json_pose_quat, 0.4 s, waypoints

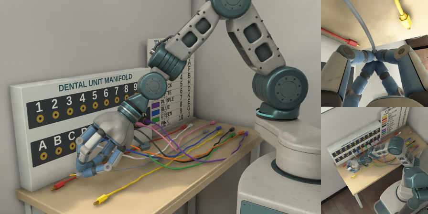R 514 267 893, 36 60 -71, -34 80 50, 5, tips 0 -14 156, 16 0 157, 0 10 153, -8 0 153. Camera -70 745 1212, 58 -79 -23, -81 -59 -1
{"arm": {"position": [0.514, 0.267, 0.893], "rotation": [0.231, -0.112, 0.919, 0.299], "gripper": 0.005, "thumb": [0.000, -0.014, 0.156], "index": [0.016, 0.000, 0.157], "middle": [0.000, 0.010, 0.153], "ring": [-0.008, 0.000, 0.153]}}

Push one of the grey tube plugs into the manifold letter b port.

{"arm": {"position": [0.545, 0.259, 0.927], "rotation": [0.310, 0.148, 0.913, 0.219], "gripper": 0.000, "thumb": [0.000, 0.007, 0.143], "index": [-0.017, 0.000, 0.133], "middle": [0.000, -0.014, 0.135], "ring": [0.015, 0.000, 0.135]}}
